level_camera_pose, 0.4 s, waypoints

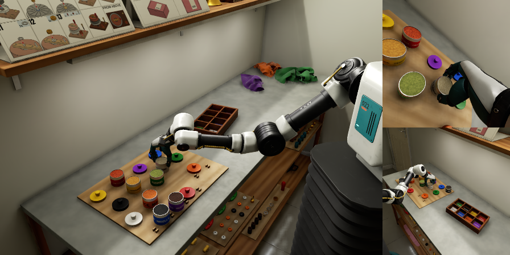R -130 739 1023, 0 100 1, -81 -1 58, 48, tips 15 14 124, 24 77 125, 6 76 125, -10 40 63, -21 39 57. Base. Camera 792, -1 50 87, 100 1 0
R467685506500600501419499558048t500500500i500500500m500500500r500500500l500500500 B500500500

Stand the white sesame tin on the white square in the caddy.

R468670507500600501420499559033t501514498i499492499m500491498r500500495l500500496
